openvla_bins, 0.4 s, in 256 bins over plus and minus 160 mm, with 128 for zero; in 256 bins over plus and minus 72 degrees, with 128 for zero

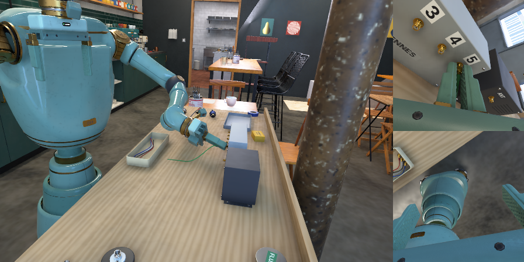R -310 -138 588, -5 94 35, -50 28 -82, 110. L 89 49 837, 84 45 -30, -11 -40 -91, 7. Base. Camera 1255, 5 -94 -35

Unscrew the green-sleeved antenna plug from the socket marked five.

128 128 128 128 128 128 255 128 128 128 101 125 133 52 128 128 128
